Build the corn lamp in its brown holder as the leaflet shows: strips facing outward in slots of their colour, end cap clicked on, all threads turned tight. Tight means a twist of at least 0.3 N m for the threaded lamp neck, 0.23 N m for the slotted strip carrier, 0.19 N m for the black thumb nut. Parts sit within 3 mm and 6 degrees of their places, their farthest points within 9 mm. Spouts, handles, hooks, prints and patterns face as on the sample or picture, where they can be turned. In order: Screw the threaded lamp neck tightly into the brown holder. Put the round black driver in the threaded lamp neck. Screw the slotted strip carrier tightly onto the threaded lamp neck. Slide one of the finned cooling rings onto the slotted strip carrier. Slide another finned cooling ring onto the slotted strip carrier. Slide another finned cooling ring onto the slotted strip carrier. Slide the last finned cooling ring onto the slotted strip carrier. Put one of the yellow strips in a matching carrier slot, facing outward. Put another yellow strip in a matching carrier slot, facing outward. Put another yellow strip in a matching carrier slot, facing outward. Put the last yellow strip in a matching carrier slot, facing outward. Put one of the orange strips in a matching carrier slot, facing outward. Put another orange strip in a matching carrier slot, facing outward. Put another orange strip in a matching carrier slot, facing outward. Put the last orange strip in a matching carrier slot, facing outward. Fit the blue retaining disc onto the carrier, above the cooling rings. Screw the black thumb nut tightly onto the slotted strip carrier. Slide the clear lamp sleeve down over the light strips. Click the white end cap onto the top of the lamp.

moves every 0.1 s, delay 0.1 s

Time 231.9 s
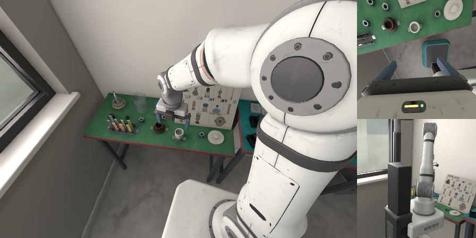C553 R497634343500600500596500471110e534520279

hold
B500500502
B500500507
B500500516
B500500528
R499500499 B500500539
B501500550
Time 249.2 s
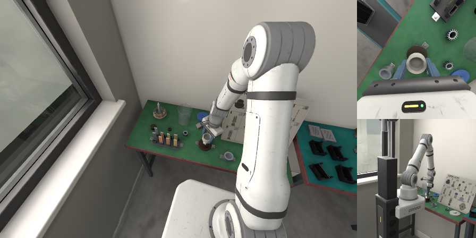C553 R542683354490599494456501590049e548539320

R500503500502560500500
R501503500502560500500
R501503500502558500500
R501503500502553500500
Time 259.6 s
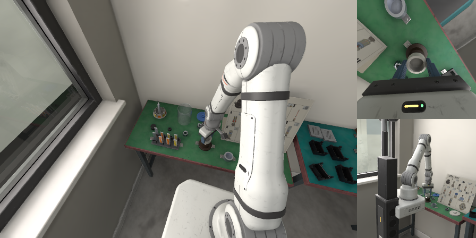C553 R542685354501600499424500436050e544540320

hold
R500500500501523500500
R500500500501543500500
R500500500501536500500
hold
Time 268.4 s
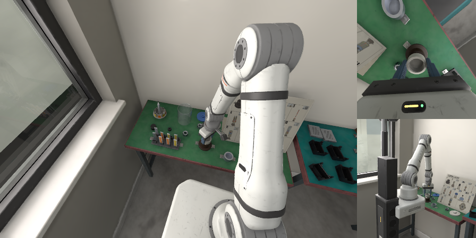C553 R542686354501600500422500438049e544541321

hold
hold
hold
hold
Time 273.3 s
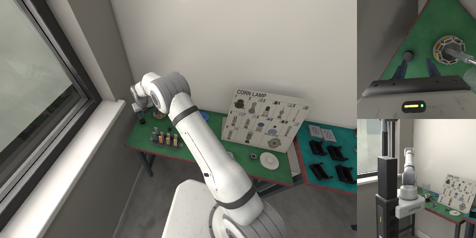C553 R449687397494599509584501554051e496575329

R488503498504456504500
R489503495503458504500
R490504495502463503500
R492507496501473503500
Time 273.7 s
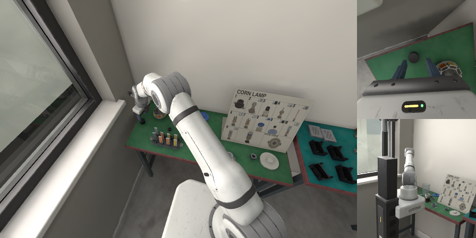C553 R445688397484598507539500592051e496575330

R495509497501484502500
R498507498500493501500
hold
R500500500500499500500
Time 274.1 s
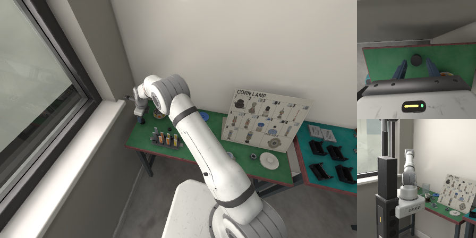C553 R443691395480598503519500598051e496578331

hold
hold
R500506499
R500512499
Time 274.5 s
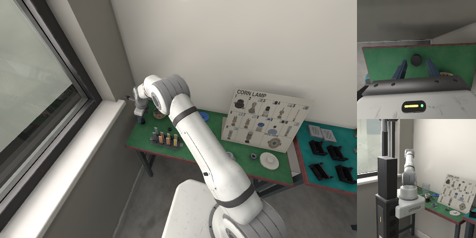C553 R443691395480598503518500598051e496578331

R500515499
R500513500
R500508499
R500503500
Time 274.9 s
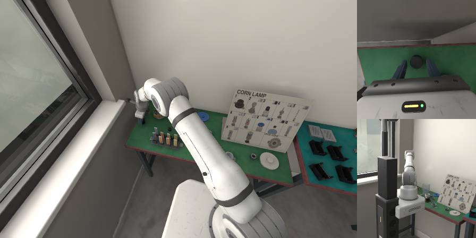C553 R443697395480598503518500598051e495581332

hold
R500500500500500500460
R500500500500500500460
R500500500500500500460
R500499500500500500460
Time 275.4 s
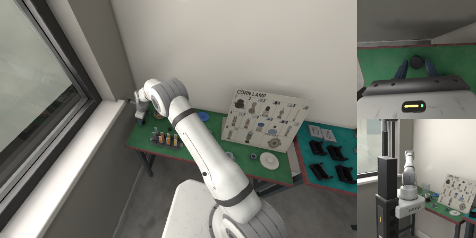C553 R443697395480598503518500598041e495582332

hold
hold
hold
hold
R503490498
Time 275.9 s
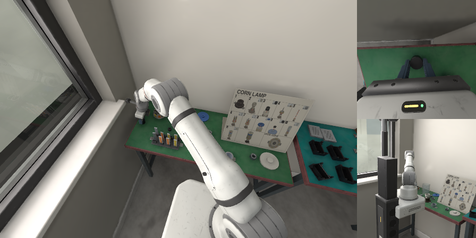C553 R443697395480598503518500598034e495582332

R509479496
R523472491500496500500
R538475484500492500500
R548479480500488500500
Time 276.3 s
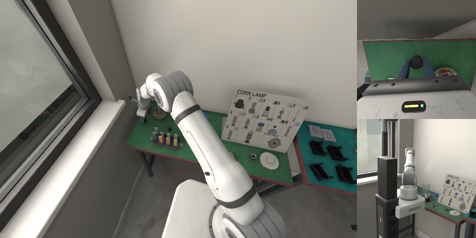C553 R449689393480598503515500599034e498575331

R551482478500484499500
R552484477500482499500
R553486477499482499500
R554488477499483500500
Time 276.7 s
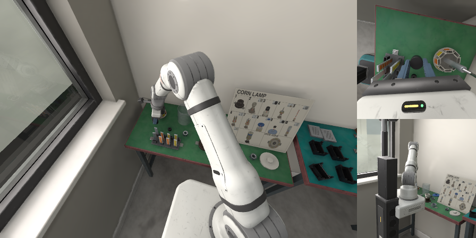C553 R470682384480598499493499600034e509559327

R554489477499482500500
R554490477500482499500
R553490477500482499500
R553491477500482499500
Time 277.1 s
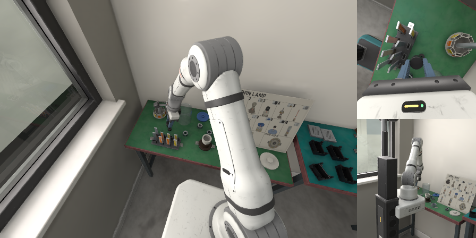C553 R491678374481598494469500595034e521549324

R554492478499482500500
R555492477499482500500
R555493477500482499500
R554494478500482499500
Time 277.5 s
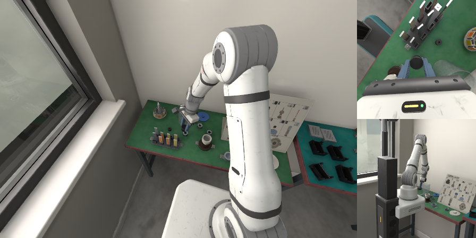C553 R513674365482598489446500584034e533541320

R553495478500483499500
R551497479500487499500
R547500481500491499500
R533505487
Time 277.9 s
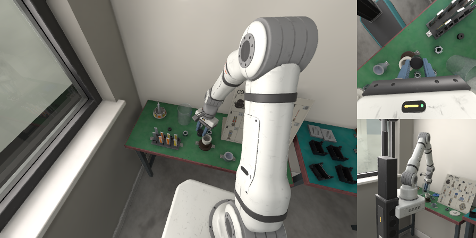C553 R535673356486598486430500571034e544536316

R519509493499498500500
R507507497
hold
hold
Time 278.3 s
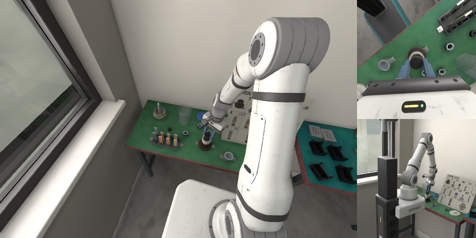C553 R542675353486598485427500569034e549537316

hold
R500502501
R501504501
R501508501
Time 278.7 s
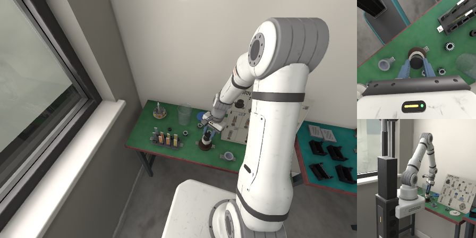C553 R542676354486598485427500569034e549537317

R500511501
R500512500
R500510500
R500506500
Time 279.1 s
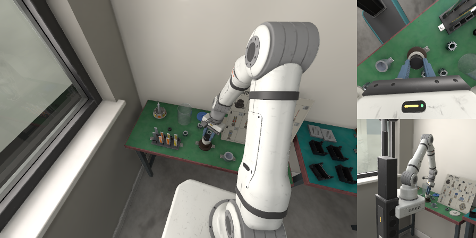C553 R542680354486598485428500569034e549540320

R500502500
hold
hold
R500500500500500500511
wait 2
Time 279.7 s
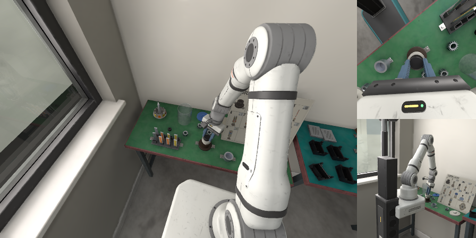C553 R542681354486598485428500569034e549541321

hold
hold
hold
R498491501500500500487
R494481504
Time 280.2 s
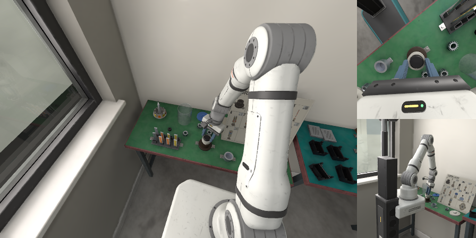C553 R542681354486598485428500569045e549541321

R483476514501501499500
R470478524502502498500
R461481532502503498500
R458484534503504498500
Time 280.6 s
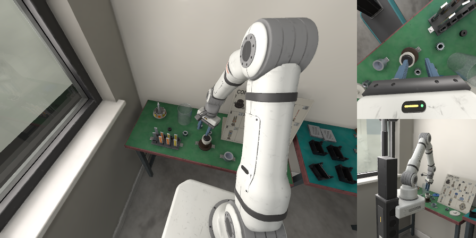C553 R533672361488598487429501570045e545537317

R457487535503505498500
R456488535503505498500
R456489536503505497500
R457490535503505497500
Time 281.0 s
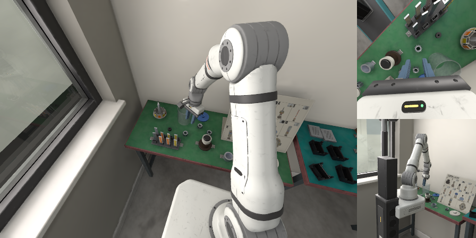C553 R516666375491599491434500575032e536539318

R457491535503505497500
R456492535503505498500
R456493536503505498500
R456493536503505497500
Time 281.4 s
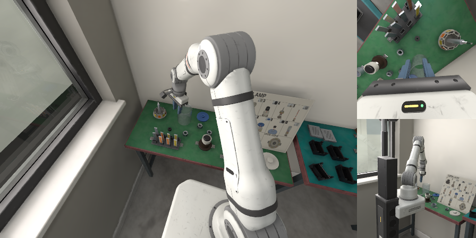C553 R498663390495600496439500579032e526545322

R457494536503505497500
R457495535503505497500
R459498533502504498500
R462501530501503498500
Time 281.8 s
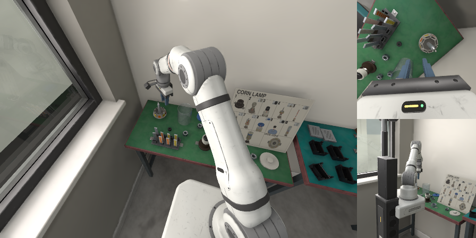C553 R481660404499600499445500583032e516557328

R473506521
R485509512
R495506505501500501500
hold
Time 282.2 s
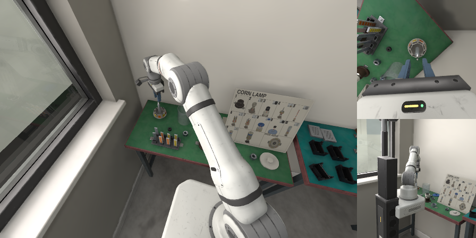C553 R471663412501600499446501584032e509569334

hold
hold
R500500500
R500501500
R500509500
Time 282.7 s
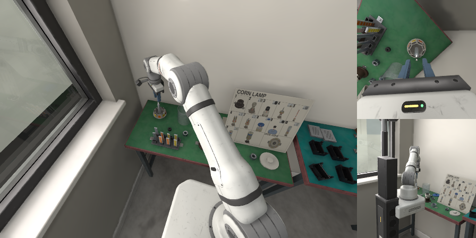C553 R471663412500600500446500584032e509570334

R500519501
R500531501
R500537500
R500534500
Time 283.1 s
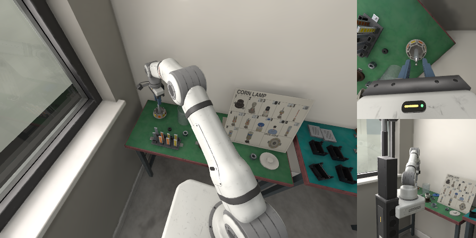C553 R471672412500600500446500584032e508574336

R500525500
R500513500
hold
hold
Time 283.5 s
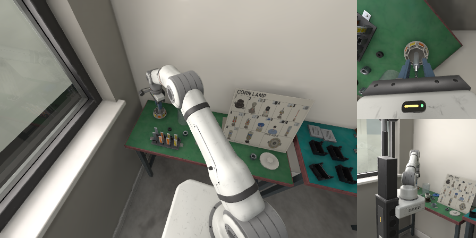C553 R471681412500600500446500584032e507579338

R500499499500500500468
hold
hold
hold
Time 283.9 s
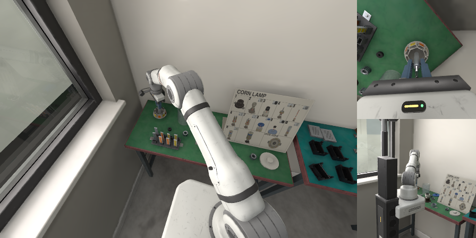C553 R471681412500600500446500584017e507579338

hold
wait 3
R501488500
R502475497500499500500
R506462488500496500500
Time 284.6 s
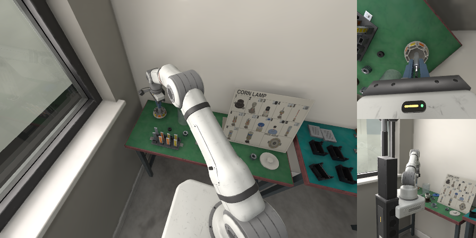C553 R471679412500600500446500584015e507578337

R511458477500493500500
R518461467500489500500
R523468461500486500500
R528477458500485499500
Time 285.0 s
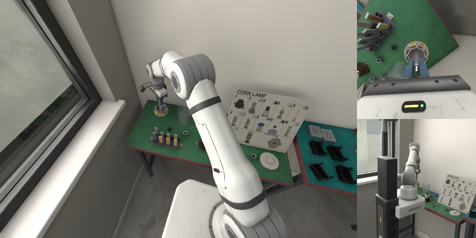C553 R476663402500600500437500577015e511562330

R531482458500485499500
R534486458499485499500
R537488460499485500500
R539491462499485500500
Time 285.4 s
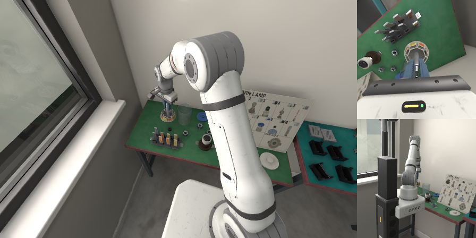C553 R489656385501600501422500562015e519544318

R541492463500485500500
R543494465500485499500
R545496467500485499500
R546498470499485499500
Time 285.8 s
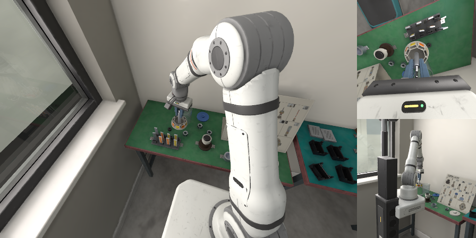C553 R506654370500600501410500544015e528533307

R547498472499485500500
R549499475500485500500
R550501477500486499500
R548504481500489499500
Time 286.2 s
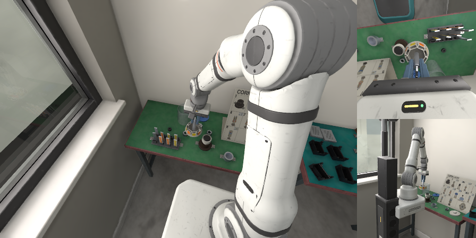C553 R526653359500600501403500524015e538526299

R543507486499492499500
R530509491
R517510496
R507507499
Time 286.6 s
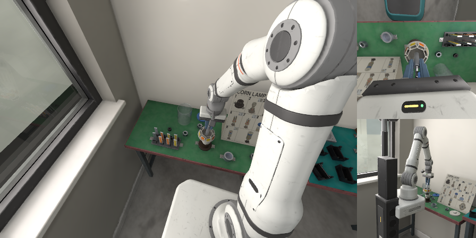C553 R541657354500600500401500515015e544525296

R502503500500500500500
R500500500
hold
hold
R500501500
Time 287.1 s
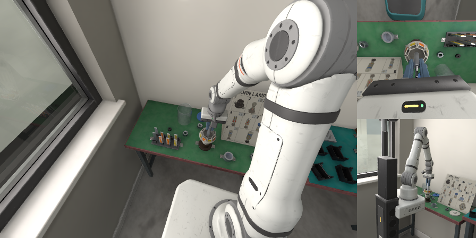C553 R542658354501600500401501515015e545525298

R500503499
R500506499
R500508500
R500508500
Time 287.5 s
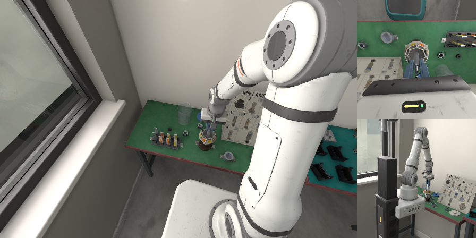C553 R542660354500600500401501515015e545526299

R500507500
hold
hold
hold
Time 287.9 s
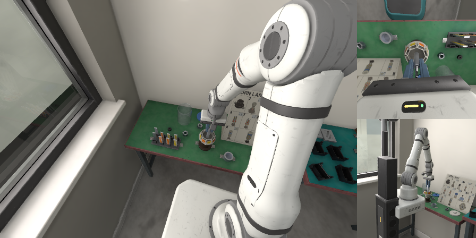C553 R542662354500600500401500515015e545527301

R499501500501523500500
R499501500501546500500
R500501500501558500500
R500501500501560500500
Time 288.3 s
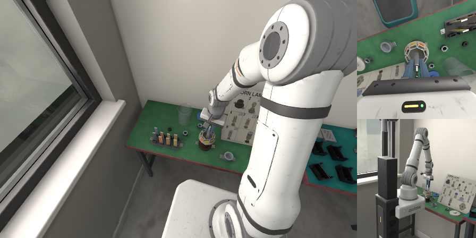C553 R542662354500600500415501552015e545527301

R500501500501560500500
R500501500501560500500
R500501500501560500500
R500501500501560500500
